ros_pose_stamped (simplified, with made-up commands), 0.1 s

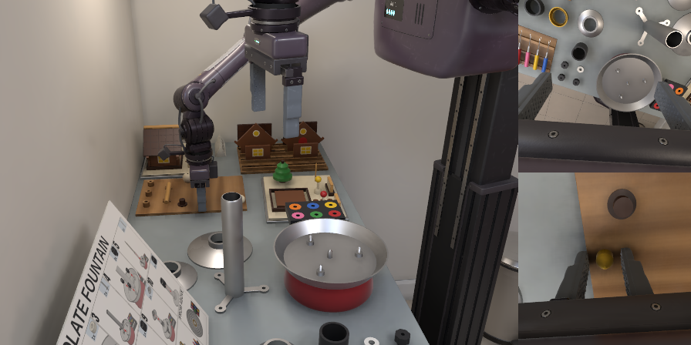R 467 -328 21, 0 0 -100, -27 -96 0, 34. L 474 170 427, 0 0 -100, 0 -100 0, 110. Base. Camera 741 804 665, -32 -84 -43, -93 36 0
right_pose: {position: {x: 0.4666, y: -0.3281, z: 0.0214}, orientation: {x: -0.991, y: 0.135, z: 0.002, w: 0.001}}
right_gripper: {position: 0.0337}
left_pose: {position: {x: 0.4739, y: 0.1697, z: 0.4267}, orientation: {x: -1.000, y: 0.000, z: 0.001, w: 0.001}}
left_gripper: {position: 0.1100}
base: {forward: 0.0000, left: 0.0000, turn_left: 0.000}

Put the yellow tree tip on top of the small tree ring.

right_pose: {position: {x: 0.4668, y: -0.3285, z: 0.0217}, orientation: {x: -0.991, y: 0.135, z: 0.002, w: 0.001}}
right_gripper: {position: 0.0155}
left_pose: {position: {x: 0.4736, y: 0.1697, z: 0.4268}, orientation: {x: -1.000, y: 0.000, z: 0.001, w: 0.000}}
base: {forward: -0.0002, left: 0.0000, turn_left: 0.000}
